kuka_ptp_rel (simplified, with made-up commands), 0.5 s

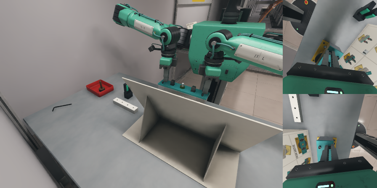R joints 121 45 -110 130 108 -79 157, 417 -164 151, 0 0 -100, -98 -22 0, 9. L joints 92 24 -79 121 98 -99 -151, 418 32 151, 0 0 -100, 93 36 0, 9. Torso joints 570. Base. Camera 992 121 474, -66 -51 -55, -60 80 -2

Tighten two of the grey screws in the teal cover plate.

R: PTP_REL {A1 0.01, A2 -0.27, A3 -0.06, A4 -0.10, A5 -0.01, A6 -0.25, A7 0.49}
R: GRIP(23.7)
L: PTP_REL {A1 -0.03, A2 0.02, A3 0.01, A4 0.04, A5 -0.10, A6 0.08, A7 -0.02}
L: GRIP(23.8)
